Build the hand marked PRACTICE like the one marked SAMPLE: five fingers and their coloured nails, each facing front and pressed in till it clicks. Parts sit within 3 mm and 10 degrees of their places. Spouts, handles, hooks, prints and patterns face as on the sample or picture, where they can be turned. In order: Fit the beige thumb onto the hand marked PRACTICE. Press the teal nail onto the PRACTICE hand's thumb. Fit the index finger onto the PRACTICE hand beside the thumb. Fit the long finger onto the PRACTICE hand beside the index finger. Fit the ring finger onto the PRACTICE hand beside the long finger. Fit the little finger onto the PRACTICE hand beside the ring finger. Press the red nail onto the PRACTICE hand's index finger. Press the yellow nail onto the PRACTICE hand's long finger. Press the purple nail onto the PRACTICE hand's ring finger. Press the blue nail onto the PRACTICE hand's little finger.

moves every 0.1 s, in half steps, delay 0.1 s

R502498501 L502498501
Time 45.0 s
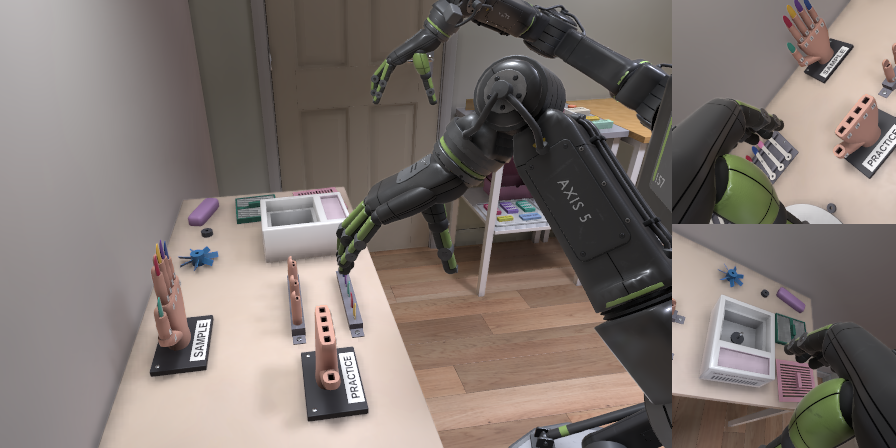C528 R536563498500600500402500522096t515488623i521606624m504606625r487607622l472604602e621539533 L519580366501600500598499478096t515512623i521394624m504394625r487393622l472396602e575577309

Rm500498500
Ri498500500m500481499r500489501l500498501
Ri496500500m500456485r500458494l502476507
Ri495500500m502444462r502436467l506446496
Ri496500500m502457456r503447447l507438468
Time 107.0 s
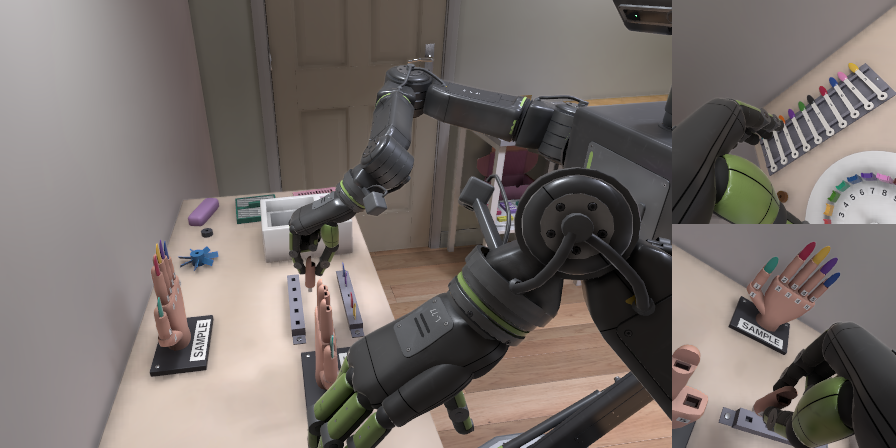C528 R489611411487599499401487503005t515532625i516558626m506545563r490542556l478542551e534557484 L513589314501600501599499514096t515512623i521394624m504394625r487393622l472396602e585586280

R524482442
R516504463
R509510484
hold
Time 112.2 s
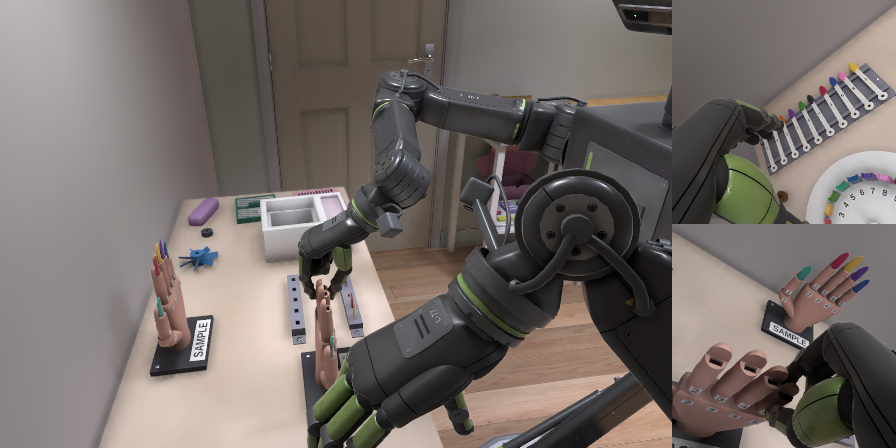C528 R493615400491600498400491505003t515534624i517560626m506545563r490543556l478542551e531559476 L513589314501600501599499514096t515512623i521394624m504394625r487393622l472396602e585586280

R498496501t500498500i499502500
R499474502
R501448502500502500500
R511438511500516500500
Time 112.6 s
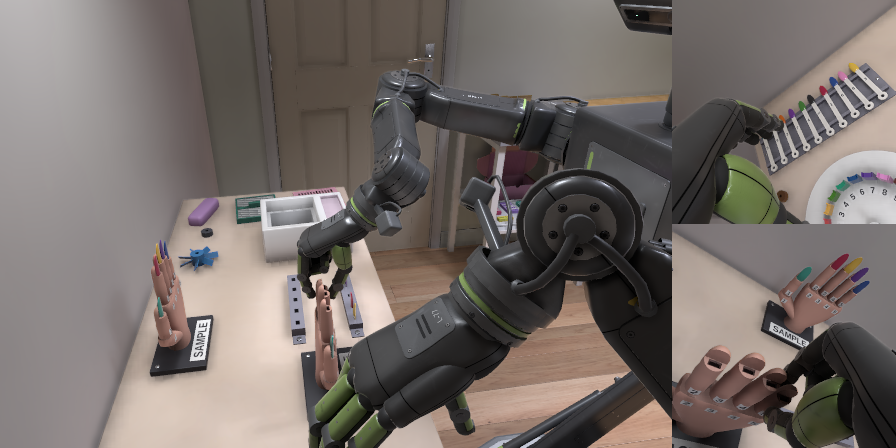C528 R493611399492600498400492505007t515532624i516563626m506545563r490543556l478542551e532556476 L513589313501600501599499514096t515512623i521394624m504394625r487393622l472396602e585586280

R522446520500534500500i500501499m500500502r500498503l500499501
R526466526499550502500i500500499m500499507r500497504l500498505
R528486526502558501500t500499500r500498506e502468463
R528496526502562501500i499500500m500500503r500500504l500499503e508452455
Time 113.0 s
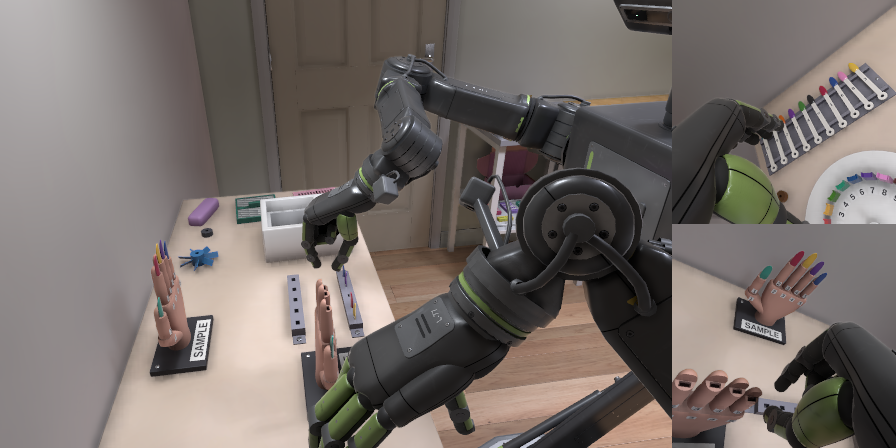C528 R497602404491600499406491533006t515532624i516563625m507544567r490541559l478540554e532550471 L513589314501600501599499514096t515512623i521394624m504394625r487393622l472396602e585586280

R528500528502564501500t500499501m500500502r500500503l500500502e515442452
R525506531502562501500m500500502r500500502e517444451
R520508532502562501500i500499500r500500502l501500502e511464457
R518514532502564501500m500500502r500500502e506480460
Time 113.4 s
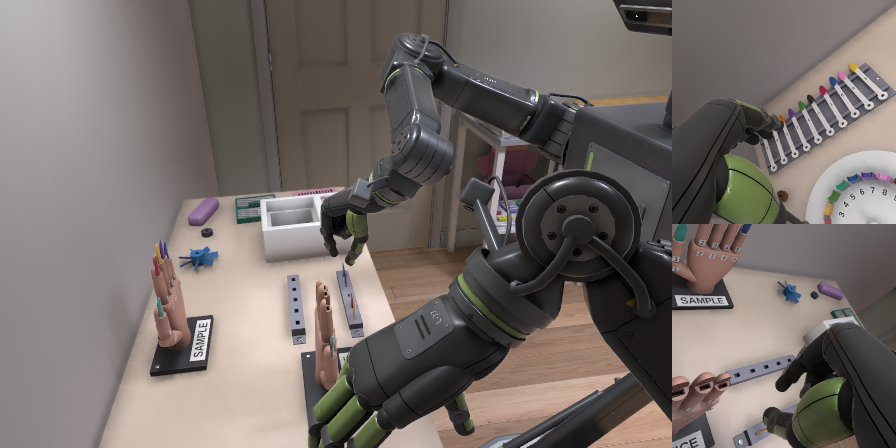C528 R502603410491600505431491572008t515531625i515563626m507543571r490540563l478540557e535539461 L513589313501600501599499514096t515512623i521394624m504394625r487393622l472396602e585586280

R514520533502564501500m500500502r500500502l501500502e503492464
R509522529502562501500m500500502r500500502e497508472
R507522529500562500500m500500502
R507524529500562500500l500500501e492518483
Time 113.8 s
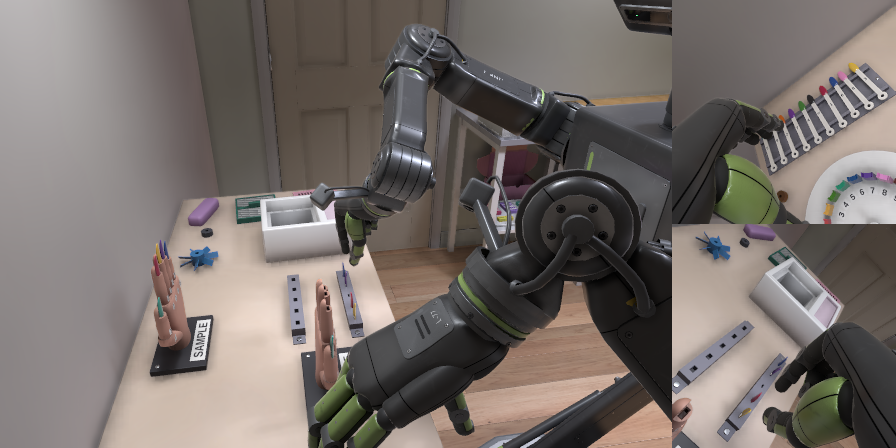C528 R505607416494599509473490596007t515531625i515562626m507543573r490540566l479539559e535540456 L513589313501600501599499514096t515512623i521394624m504394625r487393622l472396602e585586280

R507526529502562501500e495512480
R503526528502562501500e491520487
R503528528501562498500e488530499
R501528527501562498500
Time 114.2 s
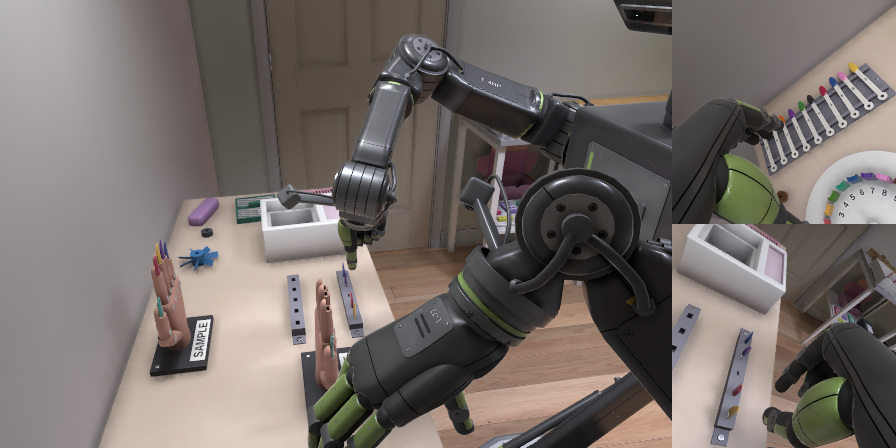C528 R506613422499599511520489597007t515531625i515562626m507543574r490541566l479539560e533544453 L513589313501600501599499514096t515512623i521394624m504394625r487393622l472396602e585586280

R501528529500562500500
R502526530500562500500
R503528528500560500500
R502530525502560501500
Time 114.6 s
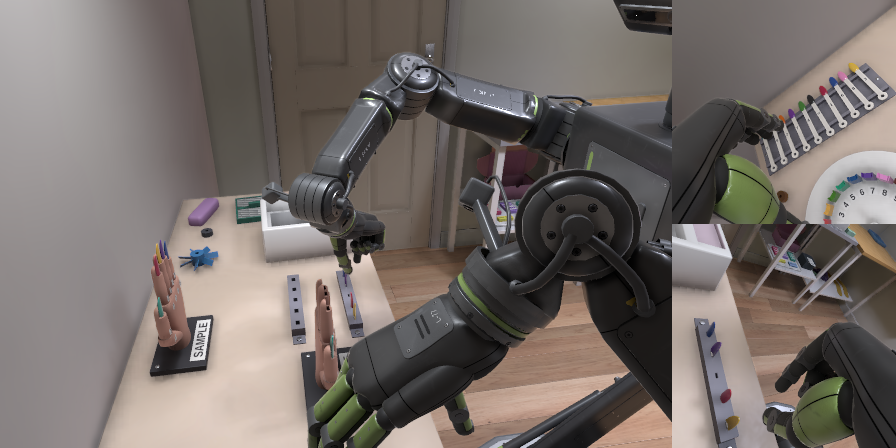C528 R506620428505599510562489577007t515531625i515562626m507543574r490541566l479539560e531551457 L513589314501600501599499514096t515512623i521394624m504394625r487393622l472396602e585586280

R502530525500562500500
R502530523500562500500
R502530523500562500500
R503532521500562500500
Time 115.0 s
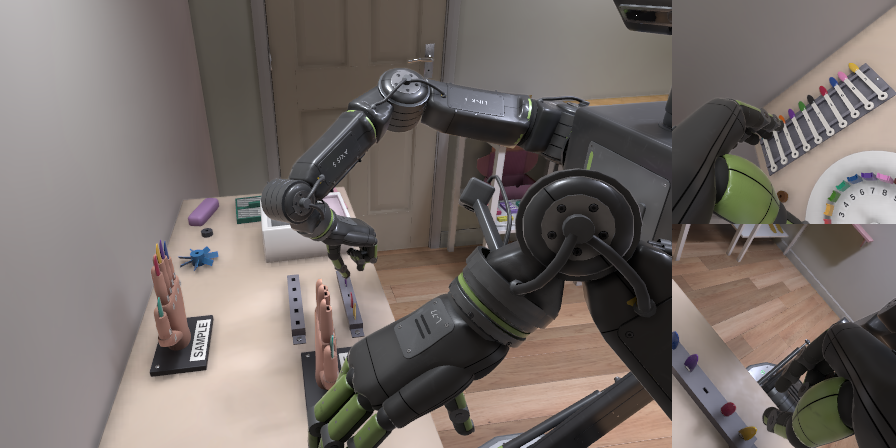C528 R506627432510599508591488540007t515531625i515562626m507543574r490541566l479539560e529558464 L513589314501600501599499514096t515512623i521394624m504394625r487393622l472396602e585586280

R503532521500560500500
R502538517500548500500
R503540511498534499500
R503526505498518499500
